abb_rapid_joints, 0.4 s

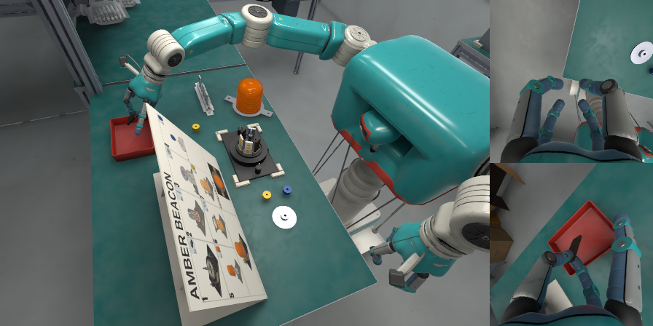R joints 97 51 -78 50 -98 62 30, 754 -348 870, 56 -6 -83, -82 8 -56, 0, tips 0 -6 123, 79 0 121, 0 7 123, -81 0 120. L joints 94 80 -56 117 -68 103 27, 400 289 931, -1 1 -100, 81 -58 -1, 36, tips 0 25 123, 25 0 123, 0 -25 123, -25 0 123. Torso joints 255. Camera 733 271 1398, -30 -51 -81, -90 42 7
T_ROB_R: MoveAbsJ [96.5,50.6,-78.0,50.4,-98.5,62.0,29.8], vmax, fine, tool0;
T_ROB_R: g_MoveTo 0.0;
T_ROB_R: Set_thumb [0.0,-5.6,123.0];
T_ROB_R: Set_index [78.9,0.0,120.8];
T_ROB_R: Set_middle [0.0,7.4,123.0];
T_ROB_R: Set_ring [-81.3,0.0,119.7];
T_ROB_L: MoveAbsJ [94.2,79.7,-56.5,116.8,-67.7,103.3,27.0], vmax, fine, tool0;
T_ROB_L: g_MoveTo 36.2;
T_ROB_L: Set_thumb [0.0,24.8,123.2];
T_ROB_L: Set_index [24.7,0.0,122.9];
T_ROB_L: Set_middle [0.0,-24.8,123.4];
T_ROB_L: Set_ring [-24.6,0.0,123.2];
Set_torso [255.4];

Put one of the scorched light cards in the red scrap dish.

T_ROB_R: MoveAbsJ [95.2,49.5,-78.1,49.1,-98.9,59.9,29.7], vmax, fine, tool0;
T_ROB_R: g_MoveTo 0.5;
T_ROB_R: Set_thumb [0.0,5.5,115.9];
T_ROB_R: Set_index [78.6,0.0,120.9];
T_ROB_R: Set_middle [0.0,-9.5,113.1];
T_ROB_R: Set_ring [-81.3,0.0,119.8];
T_ROB_L: g_MoveTo 35.9;
T_ROB_L: Set_index [24.9,0.0,122.9];
T_ROB_L: Set_middle [0.0,-24.7,123.5];
T_ROB_L: Set_ring [-24.8,0.0,123.3];
